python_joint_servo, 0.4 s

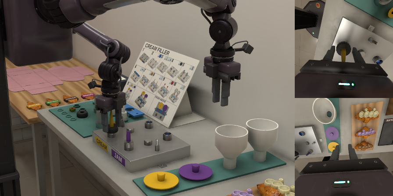R joints 121 60 -133 100 -72 12 126, 475 -361 1145, 0 0 -100, 1 -100 0, 28. L joints 57 30 -96 103 -73 -33 89, 333 79 935, 0 0 -100, 94 35 0, 56. Torso joints 936. Base. Camera -366 -1400 1613, 47 82 -33, 87 -50 -1
right.servo_j([2.118, 1.042, -2.325, 1.741, -1.254, 0.213, 2.194])
right.gripper.move(0.028)
left.servo_j([0.993, 0.530, -1.667, 1.799, -1.280, -0.575, 1.560])
left.gripper.move(0.056)
torso.move(0.936)
base.move(0.000, 0.000, 0.000)

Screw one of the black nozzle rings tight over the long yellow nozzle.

left.servo_j([0.970, 0.530, -1.640, 1.794, -1.297, -0.589, 1.723])
left.gripper.move(0.041)
